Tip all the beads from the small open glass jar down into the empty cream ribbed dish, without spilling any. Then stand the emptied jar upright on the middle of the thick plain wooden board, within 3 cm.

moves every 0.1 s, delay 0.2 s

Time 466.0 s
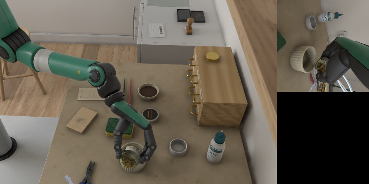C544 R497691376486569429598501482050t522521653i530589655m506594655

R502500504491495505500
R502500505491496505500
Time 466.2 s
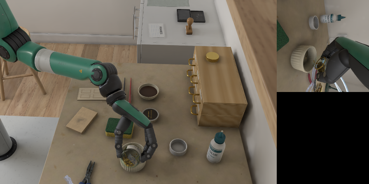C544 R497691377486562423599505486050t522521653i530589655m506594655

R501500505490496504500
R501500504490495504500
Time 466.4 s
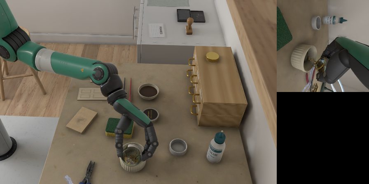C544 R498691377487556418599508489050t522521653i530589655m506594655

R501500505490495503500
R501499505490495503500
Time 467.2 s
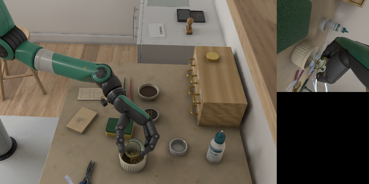C544 R499689380494528404599515498050t522521653i530589655m506594655

R498498504488495498500
R499497504489495498500
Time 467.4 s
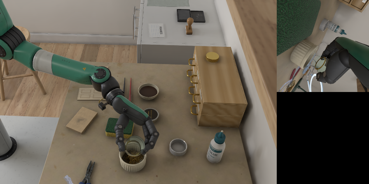C544 R499688381498518402599515501050t522521653i530589655m506594655

R499498503492496498500
R499498502496498499500
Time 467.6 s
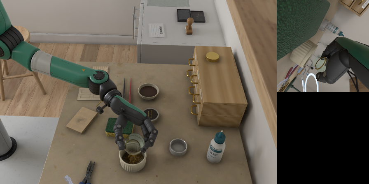C544 R499687382503507400599513504050t522521653i530589655m506594655

R500499500498499500500
hold
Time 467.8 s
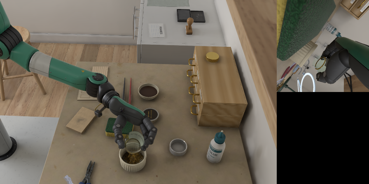C544 R499686383507500400599512507050t522521653i530589655m506594655

hold
hold
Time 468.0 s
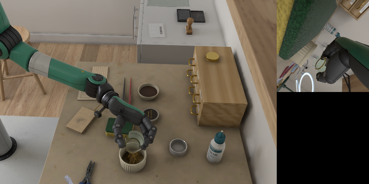C544 R499686383507499400599512507050t522521653i530589655m506594655

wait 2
R499499500
hold
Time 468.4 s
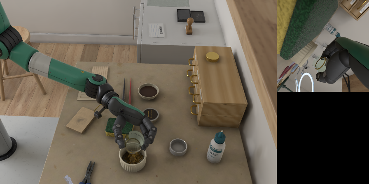C544 R499686383507499400599512507050t522521653i530589655m506594655

R500499500
hold
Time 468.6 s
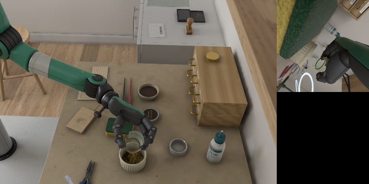C544 R498686383507499400599512507050t522521653i530589655m506594655

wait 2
R499499501502501499500
R498497503504501498500
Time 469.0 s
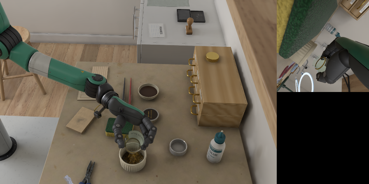C544 R498686383507499400599512507050t522521653i530589655m506594655

R497496505507502497500
R495494507510503496500
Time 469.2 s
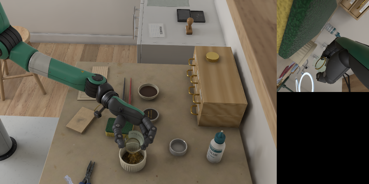C544 R498686383507500400599512507050t522521653i530589655m506594655

R493494509514503495500
R492494510516503494500
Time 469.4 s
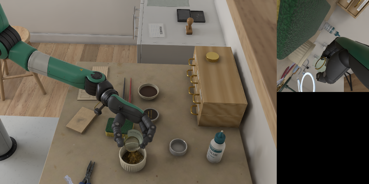C544 R498685384505505400599509506050t522521653i530589655m506594655

R493495511517504494500
R492497511518504494500
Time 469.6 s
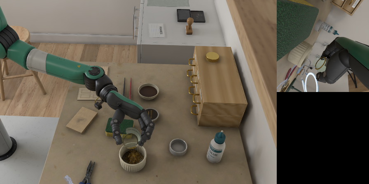C544 R496684386504515401600505504050t522521653i530589655m506594655

R492498510518503495500
R491498509518503496500
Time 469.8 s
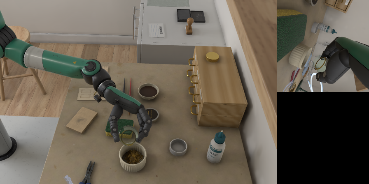C544 R495684388503524403600501503050t522521653i530589655m506594655

R491499509518504496500
R491499509518504496500
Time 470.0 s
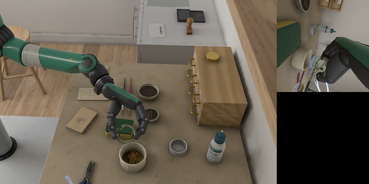C544 R492684392501541409600496499050t522521653i530589655m506594655

R491499509518503496500
R491499509518502496500
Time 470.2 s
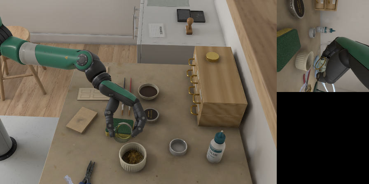C544 R491684393500550413600494497050t522521653i530589655m506594655

R490500508518502496500
R490499508519502497500
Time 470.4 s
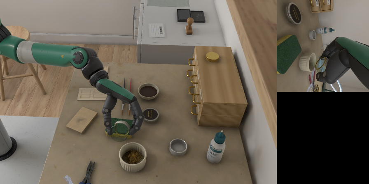C544 R489685396500562421599491493050t522521653i530589655m506594655

R490499507519502497500
R490498507518502497500
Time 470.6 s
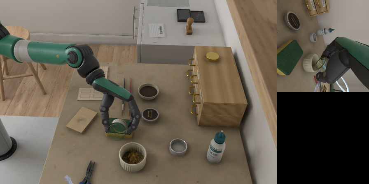C544 R486685399502574433599489490050t522521653i530589655m506594655

R490498507518502497500
R490498507519502496500
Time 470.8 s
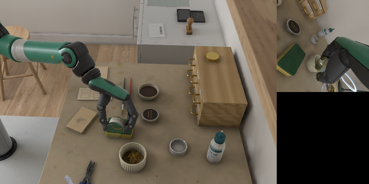C544 R484685400502581442599489488050t522521653i530589655m506594655

R489498506519501496500
R489499506518501497500
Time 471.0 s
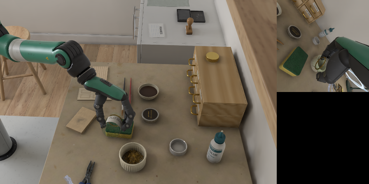C544 R482685403504588453598488485050t522521653i530589655m506594655

R489499506518501497500
R488500506519501497500
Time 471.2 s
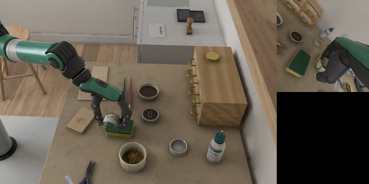C544 R479685405507595470597487482050t522521653i530589655m506594655

R488500506519501496500
R488500506518500496500
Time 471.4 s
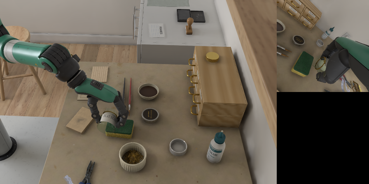C544 R478685407509598480597487480050t522521653i530589655m506594655

R487501506518500497500
R487502506519500497500
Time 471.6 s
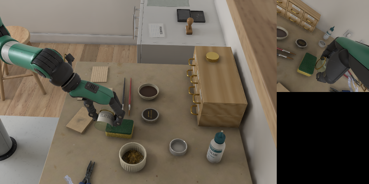C544 R474685409513599498596487477050t522521653i530589655m506594655

R487502506519501497500
R487502505518501497500
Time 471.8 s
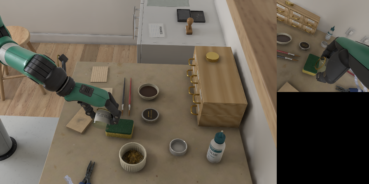C544 R472685411515598512596488475050t522521653i530589655m506594655

R487503506518500496500
R487503506519500496500
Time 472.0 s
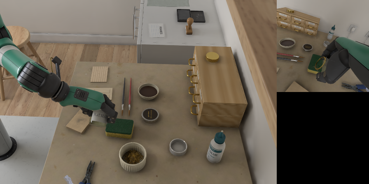C544 R469686413518595526596489473050t522521653i530589655m506594655

R487503506519500497500
R487504506518500497500
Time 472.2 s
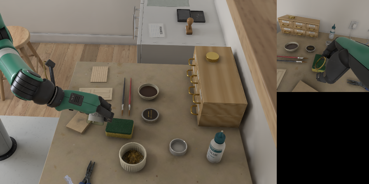C544 R467686415520591535595490472050t522521653i530589655m506594655

R487504506518500496500
R486505506518500496500
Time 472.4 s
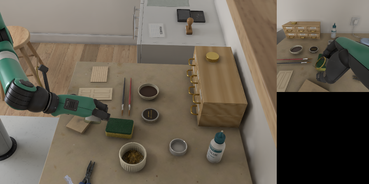C544 R463686417524582551595491470050t522521653i530589655m506594655

R486505506518500496500
R487506506518500497500
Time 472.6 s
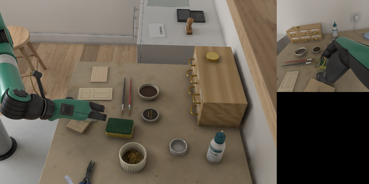C544 R460687419527574562595492469050t522521653i530589655m506594655

R488507506519500497500
R488508507519501496500
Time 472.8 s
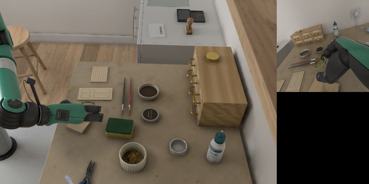C544 R458687421528566570594493468050t522521653i530589655m506594655

R487510508518501496500
R488513508517500497500
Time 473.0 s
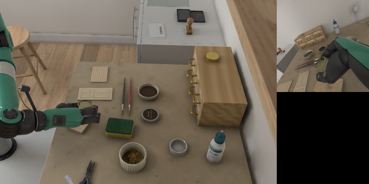C544 R455689423531551580594496467050t522521653i530589655m506594655

R491517506513500498500
R494519504509500499500
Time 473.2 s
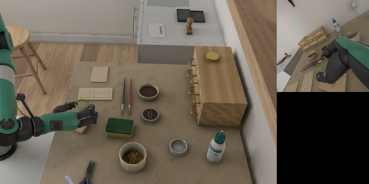C544 R452690425533538586594497465050t522521653i530589655m506594655

R497516502
R500511501
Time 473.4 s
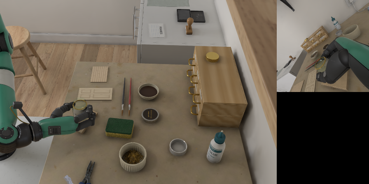C544 R450694426534528590594499465050t522521653i530589655m506594655

R500507500
R500505500
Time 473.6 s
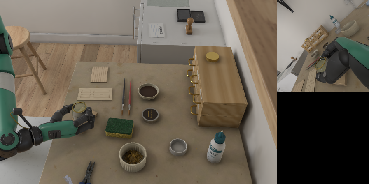C544 R449696427534524591594500465050t522521653i530589655m506594655

hold
hold
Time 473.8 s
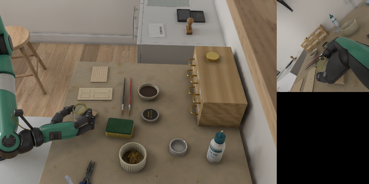C544 R449699427534524591594500465050t522521653i530589655m506594655

Rt501524495i500485496m500491497
Rt500508499i500495499m500497499
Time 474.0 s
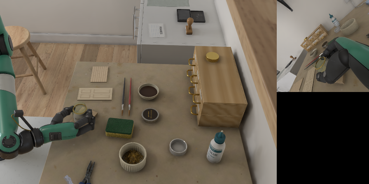C544 R449699427534524591594500465050t522521653i530589655m506594655

Rt500499500i500501500m500501500
Rt500499500m500501500
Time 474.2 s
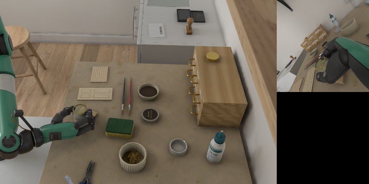C544 R449699427534525591594500465050t522521653i530589655m506594654

Rt500499500i500502500m500502500
Rt500499500i500502500m500502500
Rt500496500i499507500m500506500
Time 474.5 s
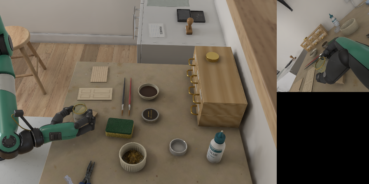C544 R449699427534525591594500465055t522518653i530591655m506595654

Rt500492500i499512500m500508500
Rt500494500i500510500m500505500
Rt500498500i500505500
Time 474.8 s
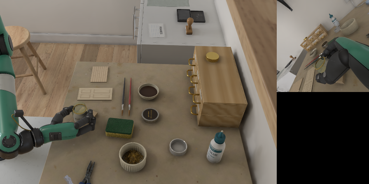C544 R449699427534525591594500465058t522517653i530593655m506598655

hold
hold
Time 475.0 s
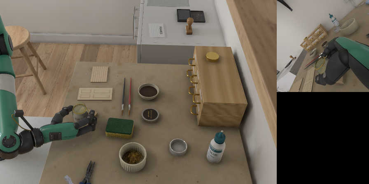C544 R449699427534525591594500465068t522513653i529600655m506602654

R499496498501500500500t500498500i500503500m500503500
R499491497501500499500t500492500i500508500m500508500
R498483495t500487500i500513500m500514500
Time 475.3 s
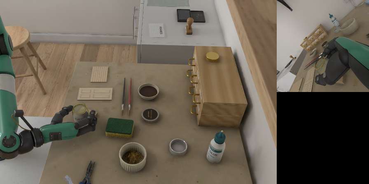C544 R449699427534525591594500465070t522512653i530603655m506603654

R497476493t500485500i500515500m500515500
R497468491
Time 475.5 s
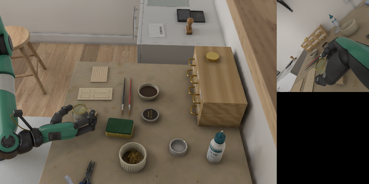C544 R449698426534524591594500465076t522510653i530606655m506606655

R497462491
R497461492
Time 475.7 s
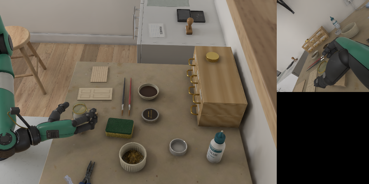C544 R448694425534524591594500465090t522503654i530613655m506613655

R497462494
R498467495
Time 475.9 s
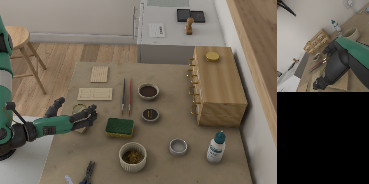C544 R448684423534524591594500465105t522495653i530621655m506620655

R499474497
R499483498
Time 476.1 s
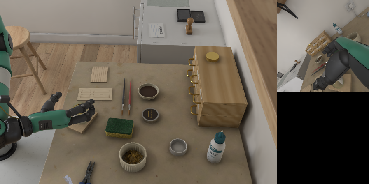C544 R447676421534524591594500465106t522495653i530621655m506621655

R499490498
R500495499
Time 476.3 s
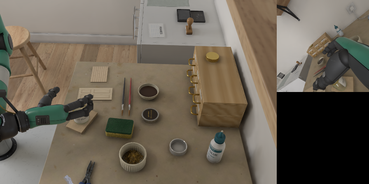C544 R447670420534524591594500465106t522495653i530621655m506621655

hold
hold
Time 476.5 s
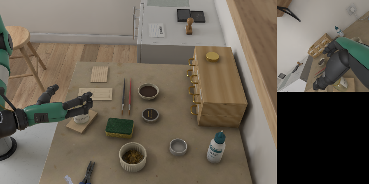C544 R446668420534524591594500465106t522495653i530621655m506621655

hold
hold
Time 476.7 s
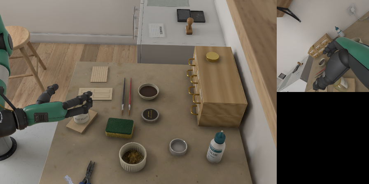C544 R446667420534524591594500465106t522495653i530621655m506621655

hold
hold
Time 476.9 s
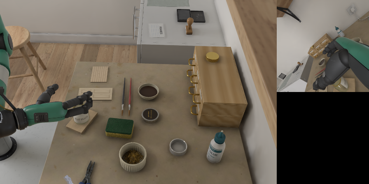C544 R446667420534524591594500465106t522495653i530621655m506621655

hold
hold
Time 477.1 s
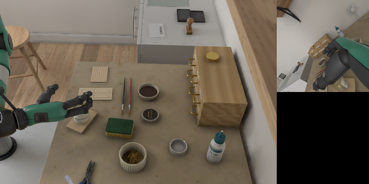C544 R446667420534524591594500465106t522495653i530621655m506621655

hold
hold
